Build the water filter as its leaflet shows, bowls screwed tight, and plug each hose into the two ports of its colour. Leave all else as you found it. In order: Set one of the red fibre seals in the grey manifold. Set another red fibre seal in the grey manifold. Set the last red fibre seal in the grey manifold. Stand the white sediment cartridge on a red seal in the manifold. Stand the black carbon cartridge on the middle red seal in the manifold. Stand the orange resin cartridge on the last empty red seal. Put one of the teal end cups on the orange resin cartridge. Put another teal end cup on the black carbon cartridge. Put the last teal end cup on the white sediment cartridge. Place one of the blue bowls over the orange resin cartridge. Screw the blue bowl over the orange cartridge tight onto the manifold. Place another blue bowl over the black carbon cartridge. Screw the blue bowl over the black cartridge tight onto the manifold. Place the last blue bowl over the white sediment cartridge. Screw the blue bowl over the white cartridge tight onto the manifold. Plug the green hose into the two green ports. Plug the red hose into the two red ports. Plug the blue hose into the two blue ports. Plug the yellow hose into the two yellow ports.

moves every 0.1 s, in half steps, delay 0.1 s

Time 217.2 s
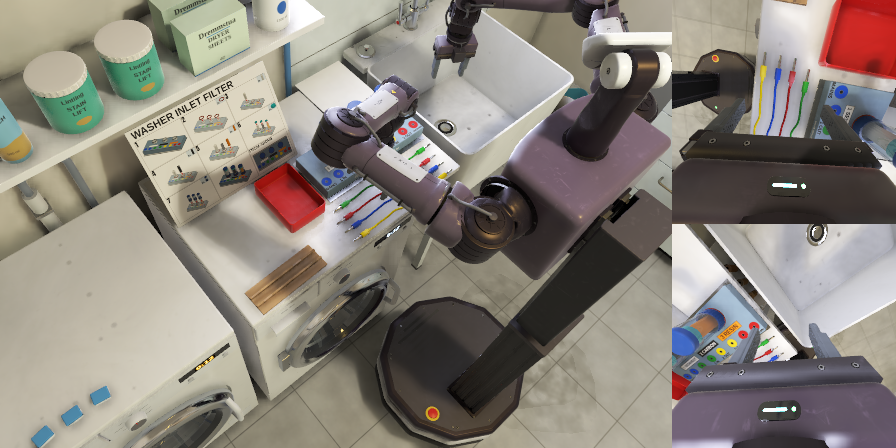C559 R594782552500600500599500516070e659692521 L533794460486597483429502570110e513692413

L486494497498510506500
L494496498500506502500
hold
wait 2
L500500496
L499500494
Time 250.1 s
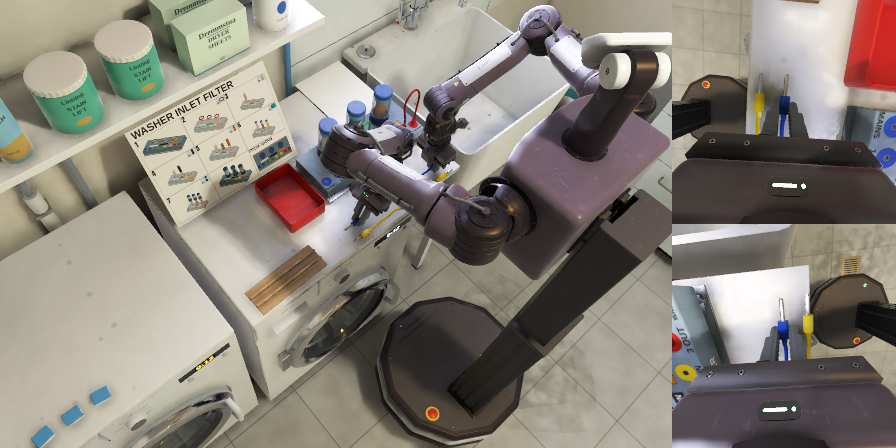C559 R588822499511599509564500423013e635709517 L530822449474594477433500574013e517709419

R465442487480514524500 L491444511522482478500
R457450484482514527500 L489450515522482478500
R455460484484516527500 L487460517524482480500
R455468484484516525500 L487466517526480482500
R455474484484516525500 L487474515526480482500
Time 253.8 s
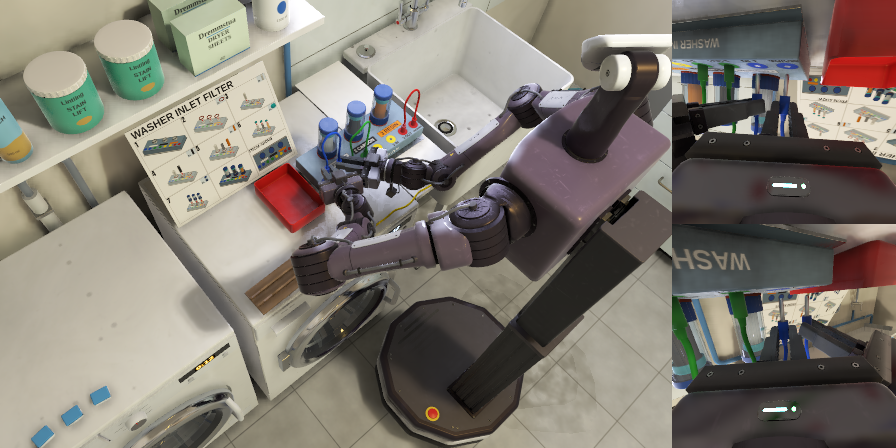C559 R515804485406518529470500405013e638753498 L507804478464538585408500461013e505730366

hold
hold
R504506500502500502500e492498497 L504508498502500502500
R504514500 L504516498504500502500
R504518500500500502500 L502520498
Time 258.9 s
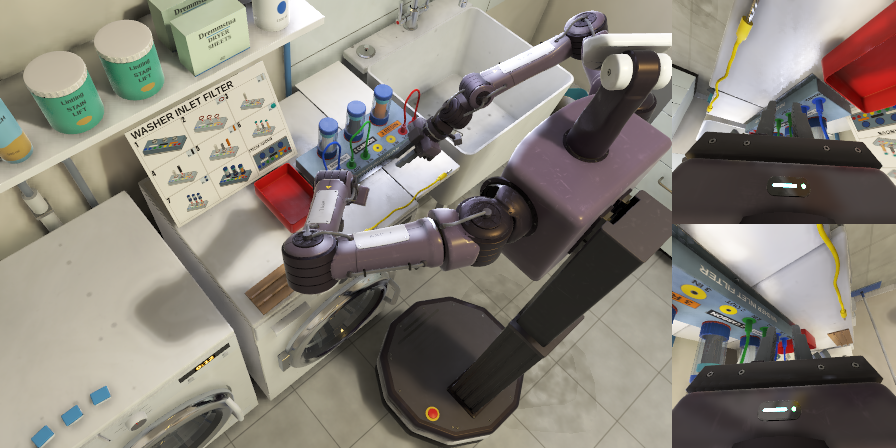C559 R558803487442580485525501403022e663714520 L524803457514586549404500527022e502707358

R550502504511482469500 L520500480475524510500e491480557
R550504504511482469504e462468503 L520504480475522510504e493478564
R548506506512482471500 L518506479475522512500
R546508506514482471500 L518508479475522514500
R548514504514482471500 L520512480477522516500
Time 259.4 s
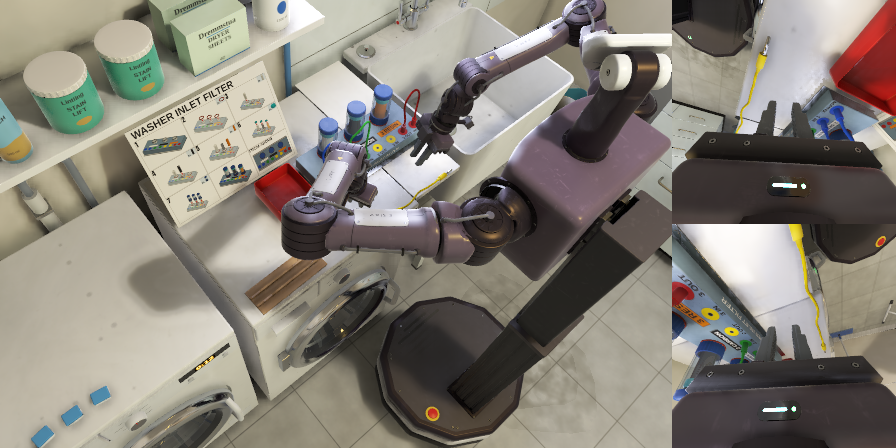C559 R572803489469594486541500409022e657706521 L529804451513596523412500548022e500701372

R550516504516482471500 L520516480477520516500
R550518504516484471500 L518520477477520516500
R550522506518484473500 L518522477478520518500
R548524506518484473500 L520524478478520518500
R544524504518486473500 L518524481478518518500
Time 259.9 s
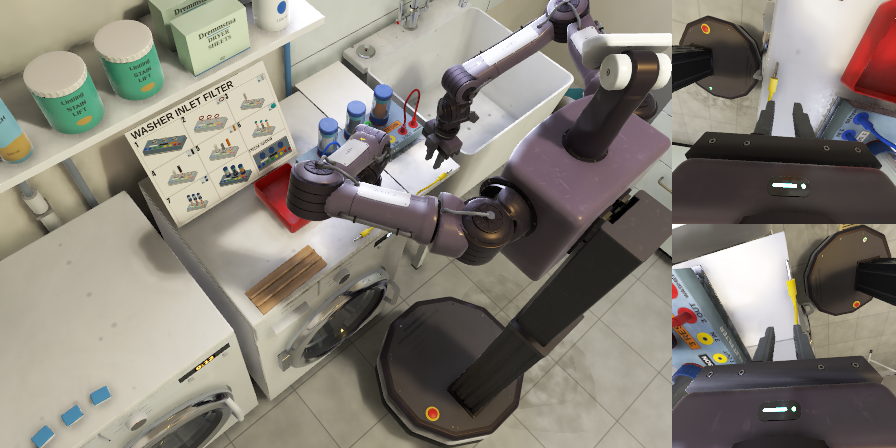C559 R585808491497600498556500417026e645703520 L533809445499600500424500564026e503700391

R536524503518488475500 L513522485480516518500
R528522502518488479500 L511522487484514519500
R518518500513492485500 L507520491489510513500
R510514499509496491500 L505516492493506509500
R506508499504498494500 L504508496
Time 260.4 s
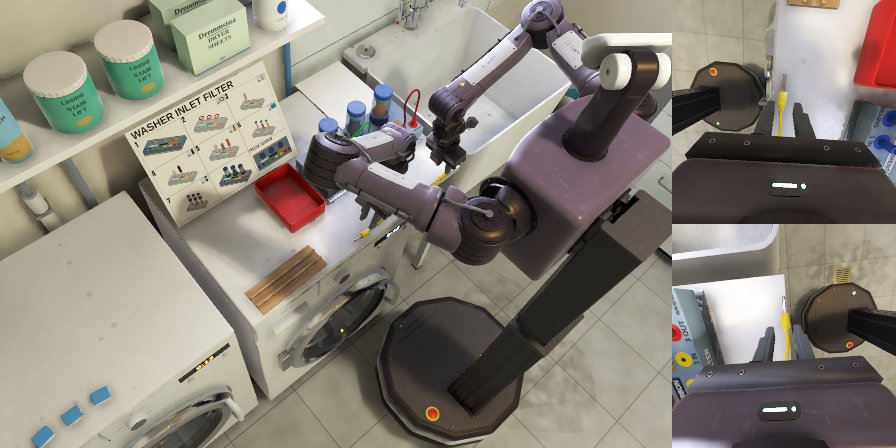C559 R594815492517597515565500424026e631705516 L536815442482597484434500575026e510704409

hold
R502500498 L502498498500500500500
hold
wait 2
L500500498
R500500496 L498500498
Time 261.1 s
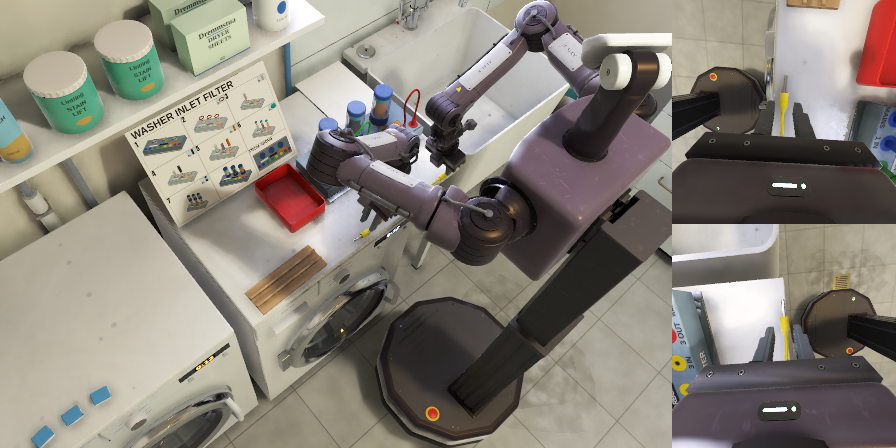C559 R595816492520597517566500425026e629706515 L537816441480597483435499576026e511705411

hold
hold
hold
R502516500 L502516498
R504534500 L502534498500498500500
R504538500 L502538498
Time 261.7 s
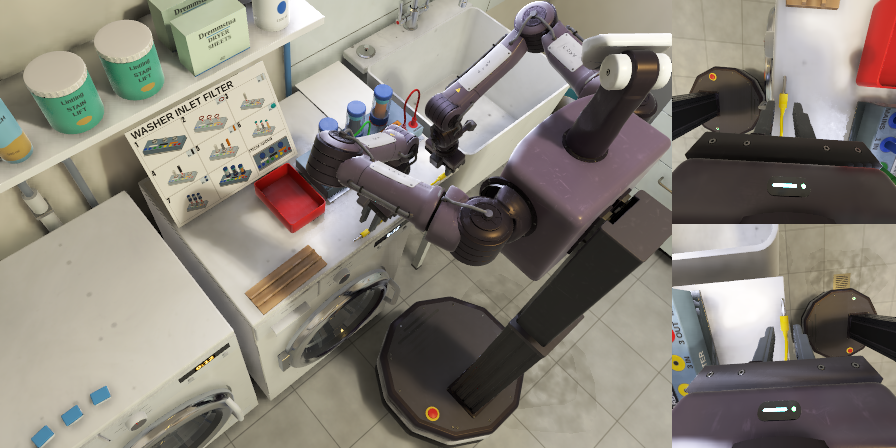C559 R594818492520597517566500425026e629707514 L536818441480597483435499576026e511706411

R504534500 L502534500
R502528500 L502530498500500500500
R502522498 L502524498
R502512498
L502502498
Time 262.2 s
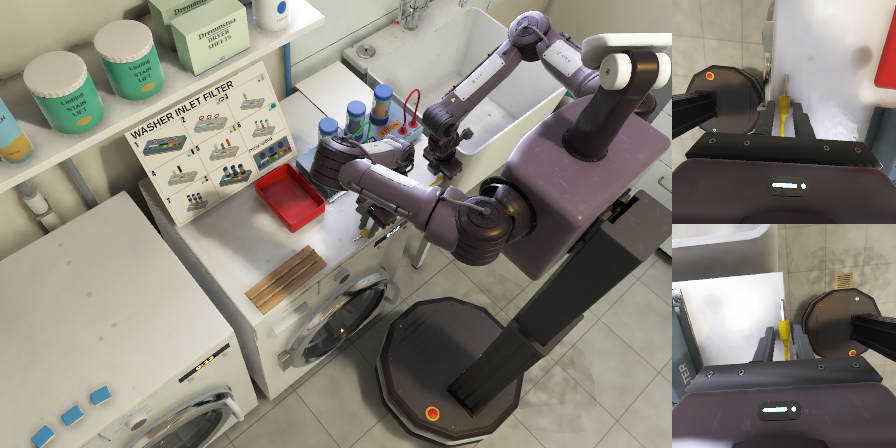C559 R595827492520597517566500425026e627713513 L536827441480596483434500575026e513712413

R500500498
R500500498500500500474 L500500498500500500474
L500498498
hold
R502498498
hold
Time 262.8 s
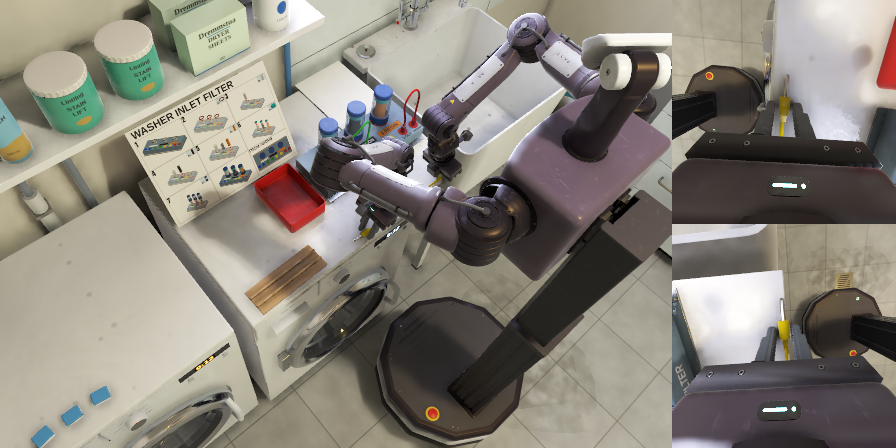C559 R595828492520597517566500425015e627713513 L536827441480597483434500575025e513712413

hold
hold
hold
R500494500 L502496498
R500474500498502504500 L502474502502498496500
R498452500495504508500 L503450506507496493500
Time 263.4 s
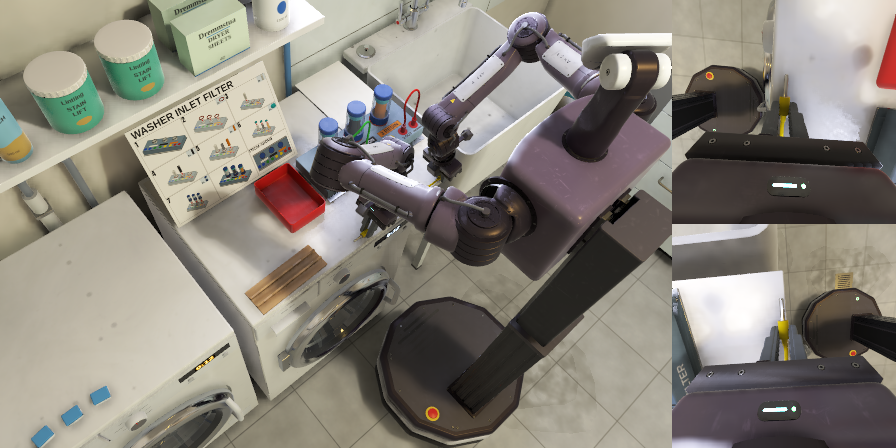C559 R595827492519597516566500425013e627713513 L537827441481597483434500575013e513712413

R494438503489510515500e554454527 L505438516513490485500
R487436509482514523500 L508436527520486480500
R483442513480516526500 L511442535524484478500
R481450514480518526500 L513450541524482478500
R479460514482520527500 L512458545526482478500
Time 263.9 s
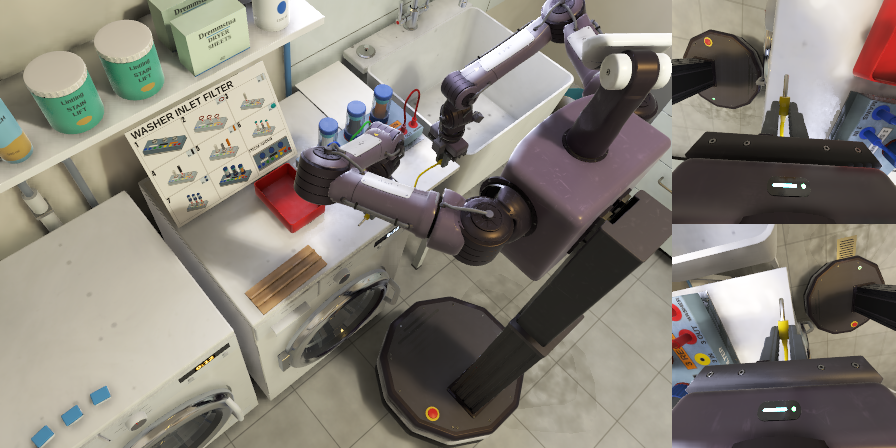C559 R591811495502600502556500417013e644703520 L538811448498600498425500567013e505703400

R479466516484520529500 L510466547526482480500
R479474516484518529500 L510474545526482482500
R481480514486518529500 L511480541526480482500e491508461
R481486514488520529500 L511486541528480482500e491512459
R479492514488520529500 L511492541527480484500
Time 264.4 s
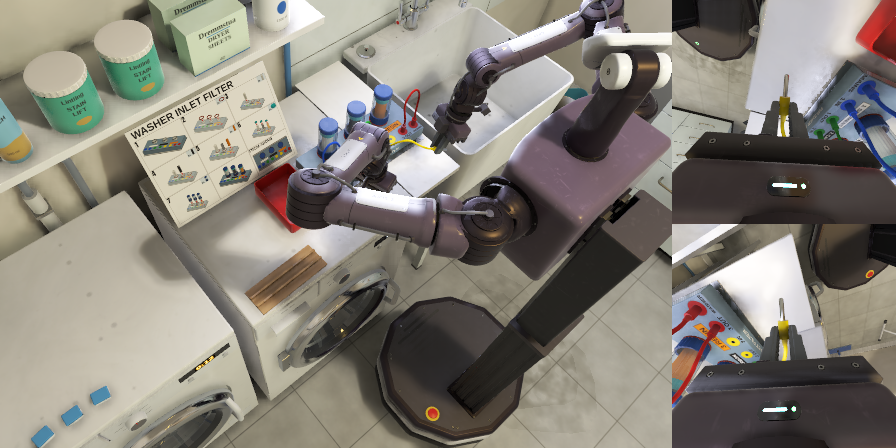C559 R585803500474596489540500408013e667702521 L541803461514596523414500552013e501703386

R479496514489520529500 L510494543527480486500
R479496516491522529500 L510496545529478486500
R476496518491522529500 L512498549529478488500
R474498520493522530500 L512498553529478490500
R472500522495522530500 L511498557529478490500
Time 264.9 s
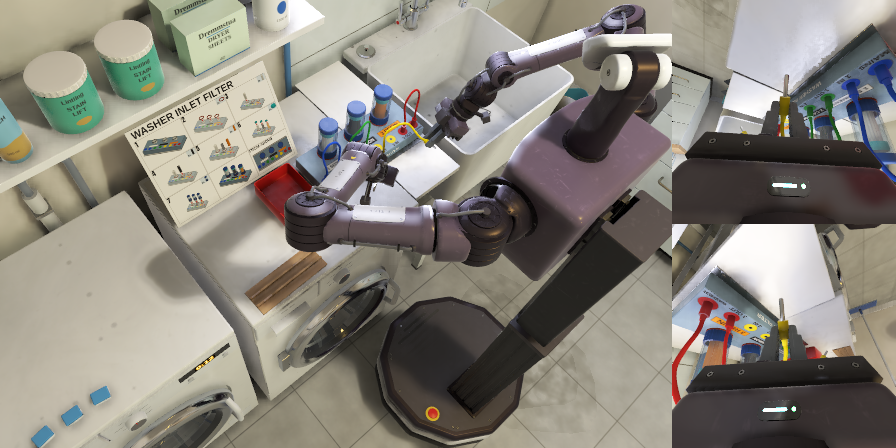C559 R579802505447584489520500402013e682708518 L544802475518584551406500533013e501710379

R470500522495522530500 L513500559531478493500
R470498522497522530500 L513500559531478495500
R470498522499522530500 L513498559531478495500
R470500522501522530500 L509498557530478497500
R468500519501524530500e484528501 L508500553530478499500
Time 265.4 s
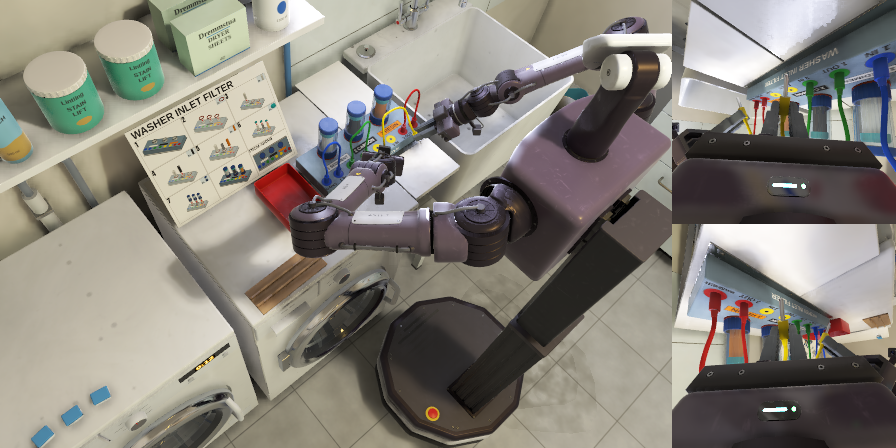C559 R570803512424565500499500400013e687714516 L547802492510565575401500513013e503721381

R468500517503524530500 L506500547530478499500
R471500516504524528500 L503502540530476501500
R471500514506524529500 L499502538528476500500e531550541
R469498511506524529500 L497500536528476502500
R469500511508524525500 L495500534526478504500
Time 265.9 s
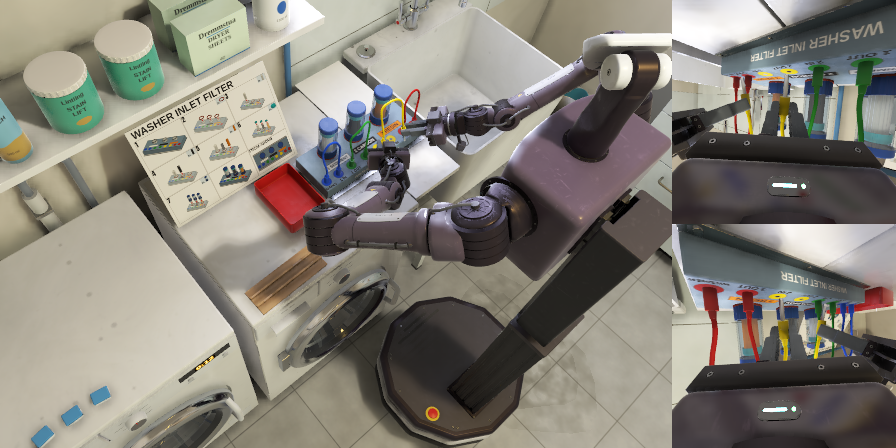C559 R562803517412542521477500403013e681724515 L547803505491542590401500490013e509735389

R471500512508522523500 L493502530524478504500
R475498508507518517500 L494500524518482504500
R482498504505512510500 L497500514512488503500
R492498501501506506500 L499498506
R498498498 L500498500
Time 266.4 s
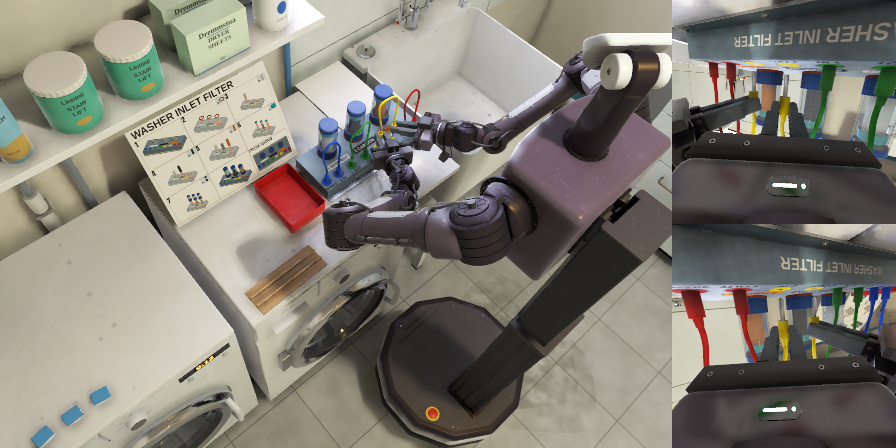C559 R555804520411526537461500408013e672736512 L546804511475527593403500474013e519746397

hold
hold
hold
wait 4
R498504498504500500500 L500508498502500502500
R498512498 L498518498504500502500
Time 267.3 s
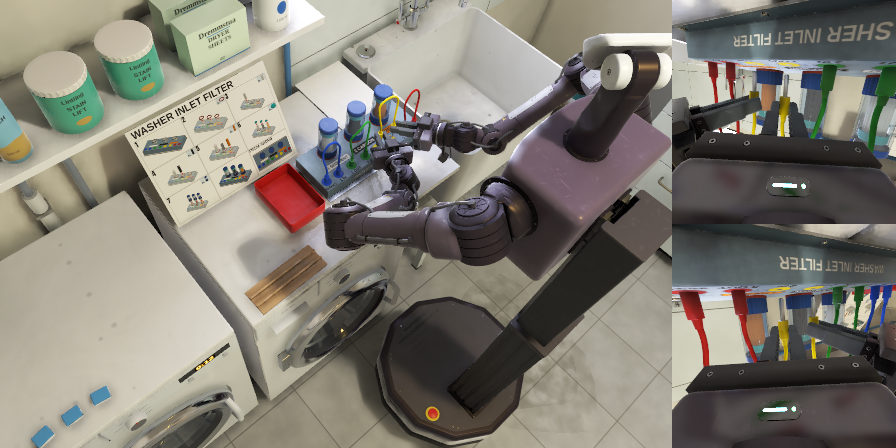C559 R555804520411526538461500408013e672737512 L545804512475526593403500474013e519746398

R500520496 L500522498
R500522496 L500522498
R502524498 L500526496
R500532498 L500538496496500500500
R500532498498500496500 L500548496492500499500
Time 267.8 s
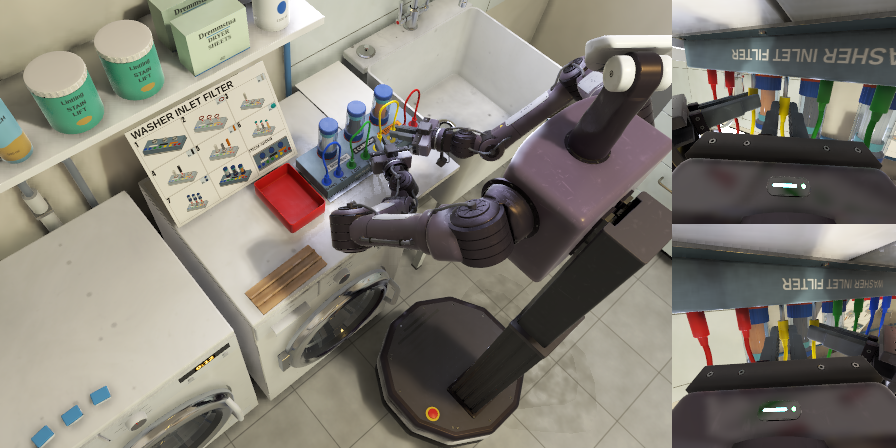C559 R555809520411524538461501408013e669740511 L545809511475524594403500474013e522749399

R502532496497500494500 L500534498492500499500
R504534496 L502534496
R504540496497498492500 L502540494492500497500
R504546494 L502546494
R504550494 L502548494488502499500
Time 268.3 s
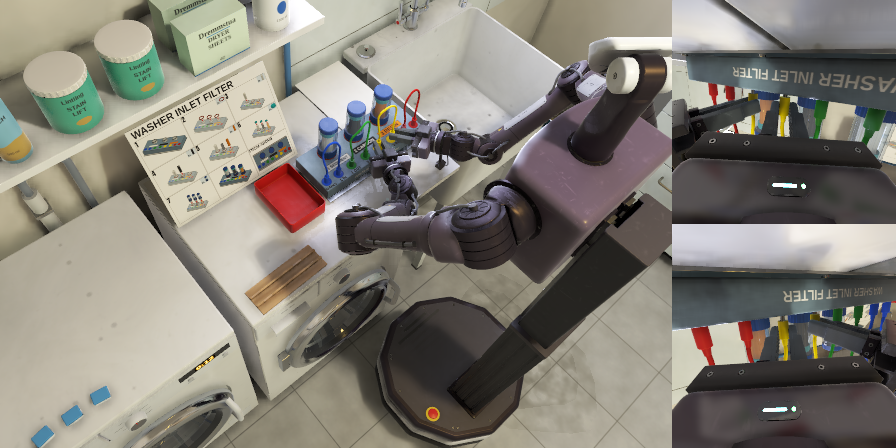C559 R555812520411524539460501408013e668743509 L545813511474524594404500473013e525751400

R506546495495500488500 L502544494
R506542495 L503544492
R506542495
R506540495 L503542492
R504528494497498490500 L502530494488502497500
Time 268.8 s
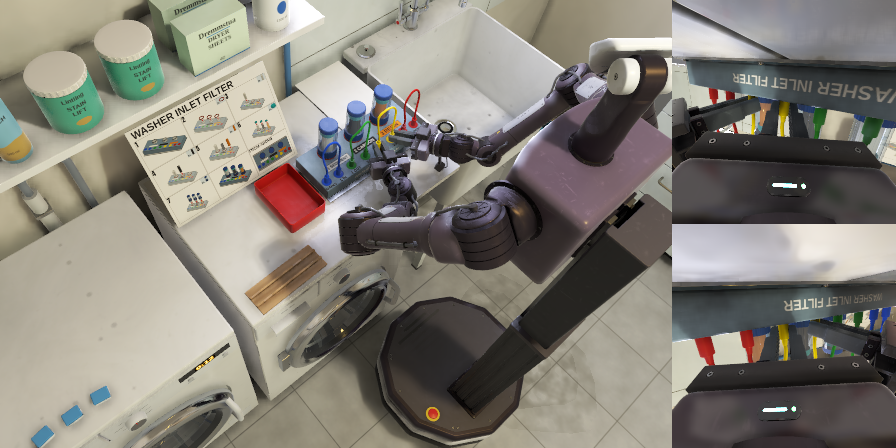C559 R555814520411524539460501408013e667744509 L545814511474523594404500474013e526752400

R500514496499498494500 L500516498492502499500
R500504498498498496500 L500506498494500499500
R498498498500498498500e498490506 L500500500498500500500
R498496498 L500498500
hold
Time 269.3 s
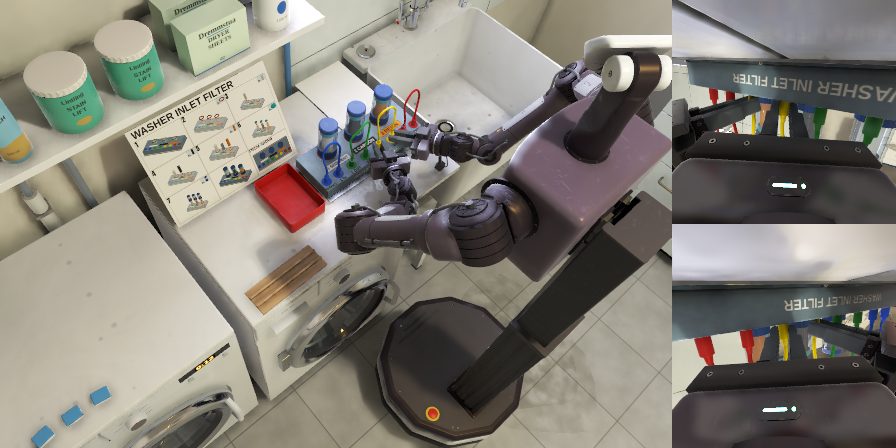C559 R555814520411525538461501408013e668743509 L545814511475524594403500474013e525752399

hold
R498498498500500500500 L500498498
R498500498500500500510 L500500498500500500510
R498500498500500500509 L500500496500500500509
hold
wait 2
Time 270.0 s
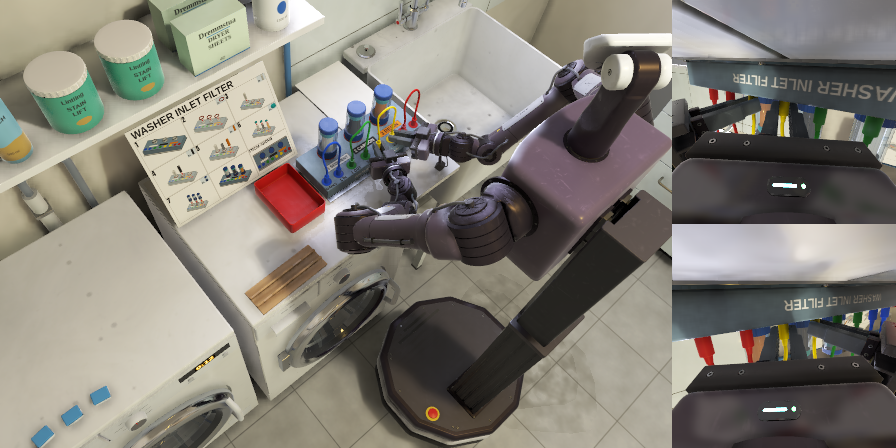C559 R555814520411525538461500408020e667743509 L545814511475524594403500474019e525752399

L498500498
R506498495 L501498494
R525494486 L508492473e491494493
R548486478 L515486447e482490480
R569468470 L520470427
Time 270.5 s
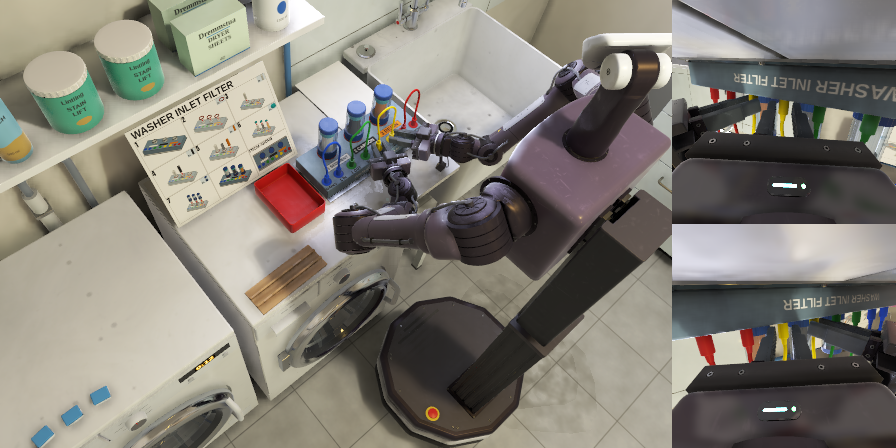C559 R557813519411525538461500408022e669743510 L546814509475524594403500474022e524751398

R579454463500500500538 L523454416500500500538
R581448463 L524448412
R577450464 L521450415
R560460473 L516460433
R542472481 L512472455e497504462
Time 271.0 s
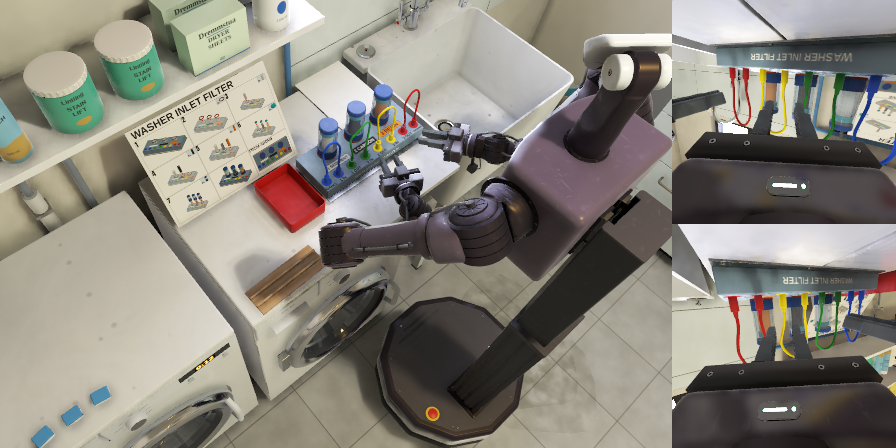C559 R578802510411525538460500408022e687733509 L552803487475525594403500474036e516747386

R521484490 L506486476e502510472
hold
hold
hold
hold
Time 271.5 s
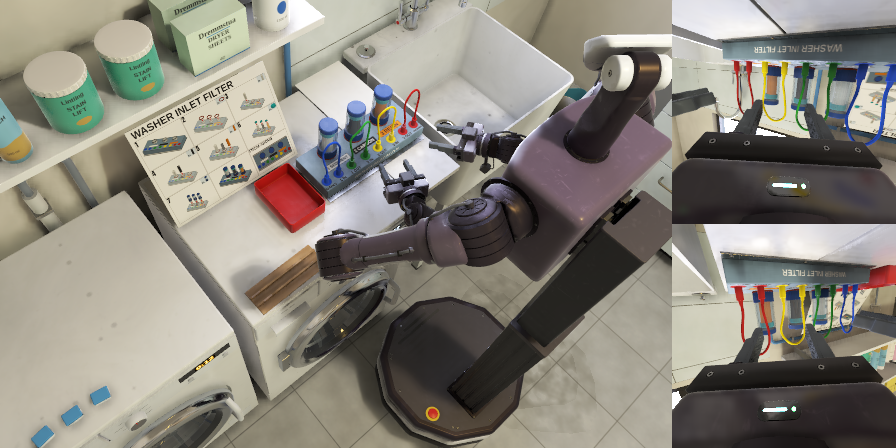C559 R584798508411525538461500408060e692730508 L553799481475525594403500474060e515748381

hold
hold
hold
R500500498
R500502498
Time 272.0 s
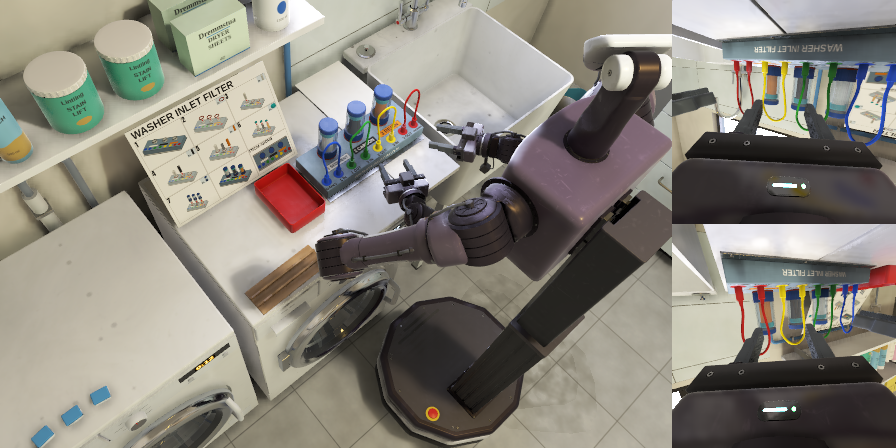C559 R584798508411525538461500408060e692730508 L553799481475525594403500474060e515748381

hold
hold
R500498496
hold
hold
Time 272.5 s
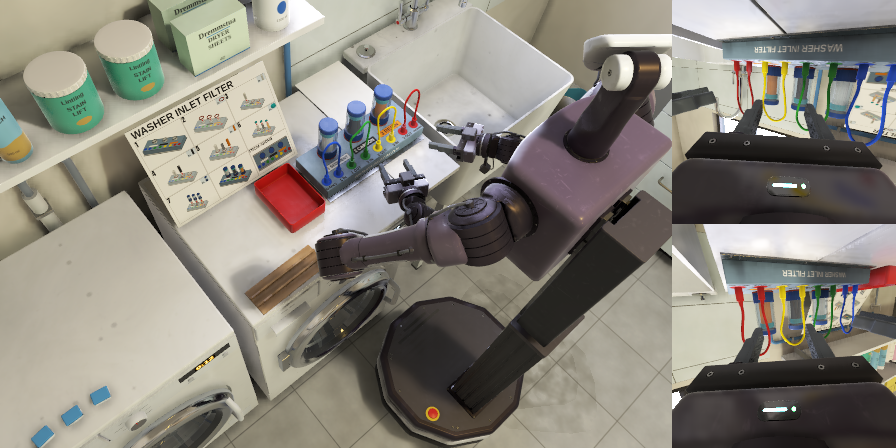C559 R584798508411525538461500408060e692730508 L553799481475525594403500474060e515748381

hold
hold
hold
hold
hold
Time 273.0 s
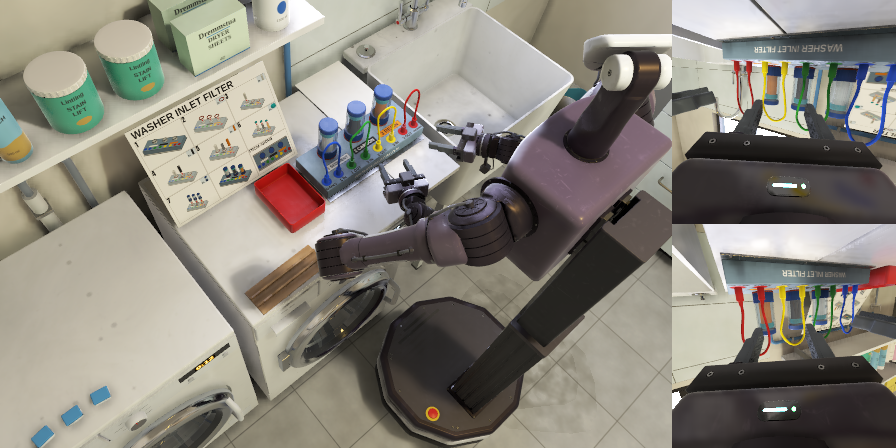C559 R584798508411525538461500408060e692730508 L553799481475525594403500474060e515748381

done
